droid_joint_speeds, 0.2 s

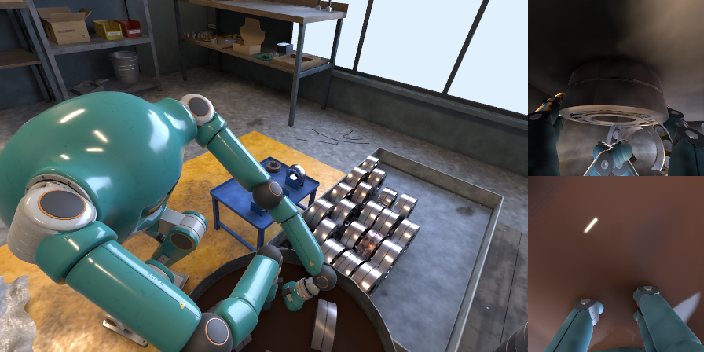R joints 106 33 -88 91 62 -72 -26, 486 10 261, 1 0 -100, -41 91 -1, 0, tips 0 14 136, 12 -11 140, -12 -11 140. L joints 101 17 -81 23 -64 85 -45, 492 13 219, -64 -31 -71, 44 -90 -1, 123, tips 0 68 146, 12 -71 146, -12 -73 146. Torso joints 69. Base. Camera 585 -442 1114, -22 77 -60, 95 31 5

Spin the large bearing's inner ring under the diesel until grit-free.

[-0.08, -0.07, -0.02, -0.18, -0.04, 0.09, -0.08, 1.00, 0.000, -0.003, 0.009, 0.000, 0.000, 0.000, 0.000, 0.000, 0.000, 0.00, 0.09, 0.00, 0.19, 0.00, -0.04, 0.09, 0.14, 0.000, 0.000, 0.000, 0.000, 0.000, -0.005, 0.000, 0.000, 0.000, 0.000, 0.000, 0.000, 0.00]
